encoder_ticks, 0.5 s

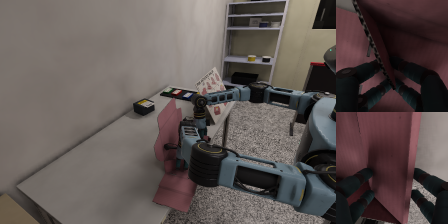R joints 86 24 -90 69 -80 87 -59, 531 -89 875, -15 17 -97, 21 -96 -20, 52, tips 19 -35 131, 19 34 131, -19 36 131, -19 -36 131. L joints 96 22 -111 81 -88 71 -2, 544 95 839, 12 4 -99, 48 -88 2, 0, tips 20 2 128, 19 -11 129, -19 -4 130, -19 5 130. Torso joints 638. Base. Camera 201 662 1501, 51 -72 -48, -83 -56 -5
3024,2318,1023,2832,1139,3032,1382,52,19,-35,131,19,34,131,-19,36,131,-19,-36,131,3143,2297,783,2969,1042,2854,2023,0,20,2,128,19,-11,129,-19,-4,130,-19,5,130,638,0,0,2048

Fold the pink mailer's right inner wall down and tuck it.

3042,2318,996,2887,1076,3003,1440,52,18,-35,131,19,33,131,-19,36,131,-19,-35,131,3128,2289,773,2959,1037,2847,2014,0,19,-12,119,19,15,114,-19,25,110,-19,-26,109,637,0,0,2048
